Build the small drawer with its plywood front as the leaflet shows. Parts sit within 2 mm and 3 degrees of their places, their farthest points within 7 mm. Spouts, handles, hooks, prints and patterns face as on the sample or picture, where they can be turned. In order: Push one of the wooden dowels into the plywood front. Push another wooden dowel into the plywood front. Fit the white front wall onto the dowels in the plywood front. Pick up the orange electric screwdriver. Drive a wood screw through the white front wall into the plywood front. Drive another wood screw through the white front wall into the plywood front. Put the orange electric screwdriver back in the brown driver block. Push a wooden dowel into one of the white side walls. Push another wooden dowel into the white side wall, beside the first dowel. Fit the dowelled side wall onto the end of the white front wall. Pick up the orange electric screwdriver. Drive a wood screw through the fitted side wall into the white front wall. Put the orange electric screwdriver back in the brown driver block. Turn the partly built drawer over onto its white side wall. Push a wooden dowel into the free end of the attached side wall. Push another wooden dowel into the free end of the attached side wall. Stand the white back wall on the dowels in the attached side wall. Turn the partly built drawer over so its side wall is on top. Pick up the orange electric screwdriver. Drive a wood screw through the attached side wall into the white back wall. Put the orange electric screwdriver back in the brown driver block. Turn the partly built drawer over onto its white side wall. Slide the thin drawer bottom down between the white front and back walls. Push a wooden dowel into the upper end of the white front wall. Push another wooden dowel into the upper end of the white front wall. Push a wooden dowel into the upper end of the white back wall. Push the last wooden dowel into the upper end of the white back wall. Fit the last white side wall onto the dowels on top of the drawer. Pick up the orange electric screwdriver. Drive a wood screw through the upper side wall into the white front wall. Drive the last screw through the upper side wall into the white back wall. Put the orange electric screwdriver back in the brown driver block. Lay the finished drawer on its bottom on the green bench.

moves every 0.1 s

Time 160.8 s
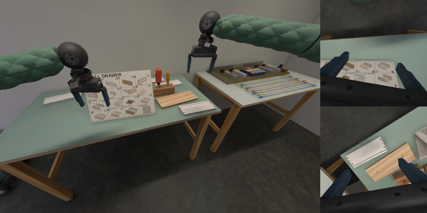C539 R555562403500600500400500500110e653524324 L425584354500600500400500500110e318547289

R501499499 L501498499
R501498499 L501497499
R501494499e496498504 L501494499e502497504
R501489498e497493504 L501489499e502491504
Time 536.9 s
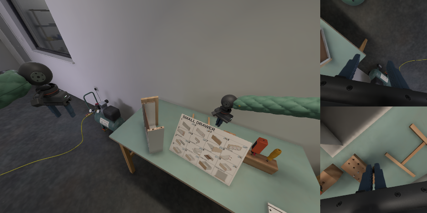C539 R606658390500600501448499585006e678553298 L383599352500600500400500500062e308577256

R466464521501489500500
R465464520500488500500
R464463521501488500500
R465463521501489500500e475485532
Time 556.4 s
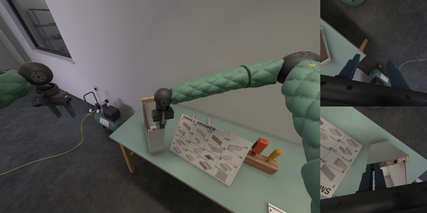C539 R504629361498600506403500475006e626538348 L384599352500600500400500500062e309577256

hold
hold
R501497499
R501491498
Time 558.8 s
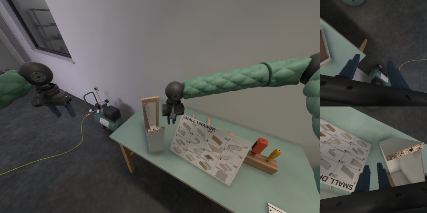C539 R519622362499600505400499493017e638535340 L384599352500600500400500500062e309577256

R556500509499516501500e541505469
R555499508499516500500e540506468
R554498508499516500500e538506467
R555499507500516500500e537509465
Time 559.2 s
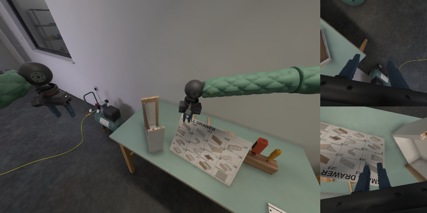C539 R542622366498600504401498517017e657537324 L384599352500600500400500500062e309577256

R556499508500515500500e533507465
R556499508499515500500e531508465
R556499508499516500500e529509465
R556500508499516500500e526509466
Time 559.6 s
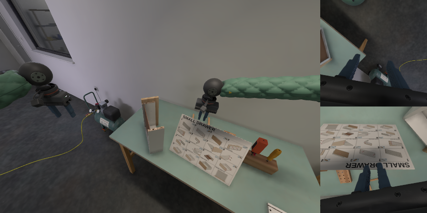C539 R565622370499600503408498539017e672540307 L384599352500600500400500500062e309577256

R554501508499516500500e521506469
R554502508500516500500e519508470
R553507507500516500500e517510471
R553512507499516500500e515510474
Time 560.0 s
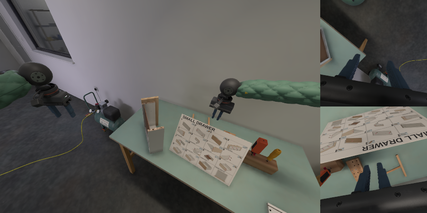C539 R588624374499600502420497560017e681543292 L383599352500600500400500500062e308576256

R550520507499515500500e511512480
R547525507500514500500
R543532506500513499500
R540536505500512499500
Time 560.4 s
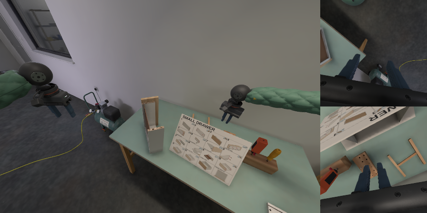C539 R607637377499600502433498575017e686549282 L383599352500600500400500500062e308577256

R538539505500512500500
R536540505500512500500e501510499
R536540505500512500500e499508503
R536540505500512500500
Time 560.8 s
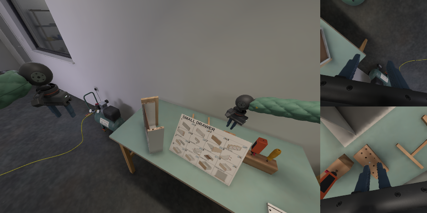C539 R623654380499600501448499585017e687554279 L383599352500600500400500500062e308577256

R536541504500512500500
R536541504500513499500
R536540505500512499500
R534539505500512500500e495510512
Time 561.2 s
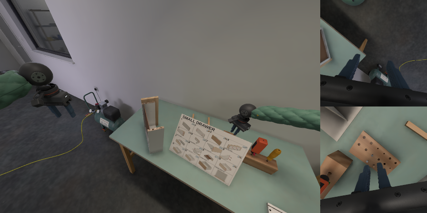C539 R638672382500600500464500593017e687559279 L383599352500600500400500500062e308577256

R531536504500511500500e494508514
R526531503500509500500
R516525502500505499500
R506518499
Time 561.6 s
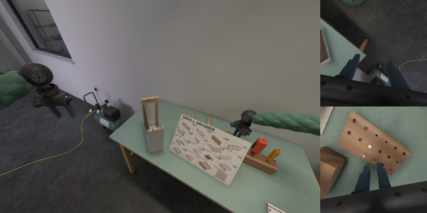C539 R647686384500600500474500597017e686563283 L383600352500600500400500500062e308577256

R500509499
hold
hold
hold
hold
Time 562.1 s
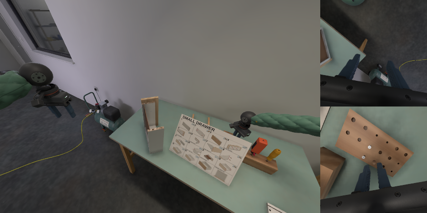C539 R647687384500600500474500597017e685563284 L383600352500600500400500500062e308577256

hold
hold
R499498499
hold
R499498499
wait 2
R500504499500501501500
R500509499
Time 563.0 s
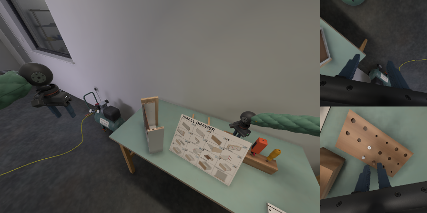C539 R647687384500600500474500597017e685564284 L383600352500600500400500500062e308577256

R499512500
R499512500
R500510499
R500507498
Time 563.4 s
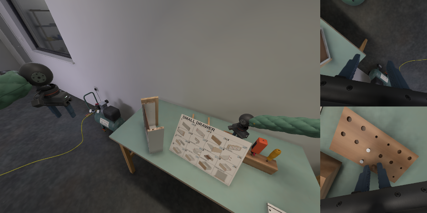C539 R647694384499600500475500597017e684566286 L383600352500600500400500500062e308577256

hold
R500500499
R500498499501500500483
hold
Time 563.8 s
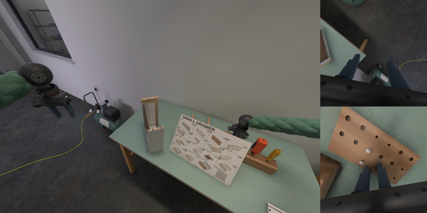C539 R647695384499600500475500597017e684566286 L383600352500600500400500500062e308577256

hold
hold
hold
hold
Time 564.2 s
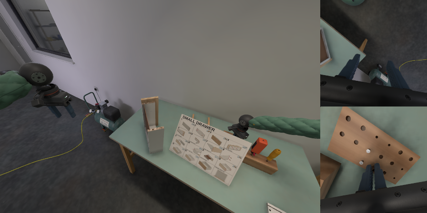C539 R647695384499600500475499597007e684566286 L383600352500600500400500500062e308577256

hold
hold
R500491499
R500482499
R499475499e501492499
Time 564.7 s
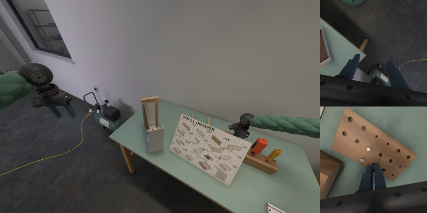C539 R647692383499600500475499597006e685565284 L383600352500600500400500500062e308577256

R496472498e501491499
R488469497500496500500e501491499
R479466496500493500500
R472461495500491500500
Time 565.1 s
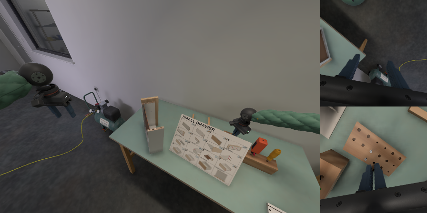C539 R641677383499600501469499595006e686561281 L383599352500600500400500500062e308577256

R467458493500489500500
R465456493500489500500
R466457493500489500500e498488505 Le503507508
R466456493500489500500
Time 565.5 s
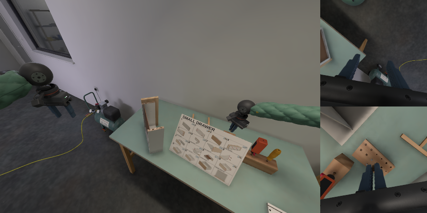C539 R626659380500600501453499588006e687556279 L383599352500600500400500500062e308577256

R465456493500489500500
R466457493500489500500
R465456494500489500500
R465457493500489500500e495486512
